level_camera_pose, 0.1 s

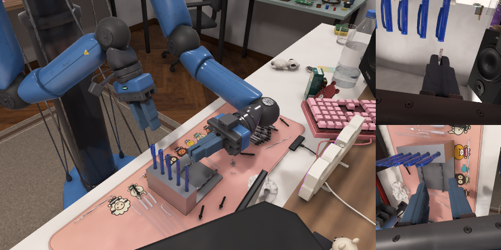R -94 445 535, 31 91 -28, -74 42 53, 32. L 20 436 425, -79 4 -61, 61 -4 -79, 4. Base. Camera 1375, 0 64 77, 100 -1 0
R477611384531591472426542553032 L505609356421504439561496421004 B500500500

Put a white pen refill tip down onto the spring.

R479615387528596491427527563032 L503608355423496437564500423000
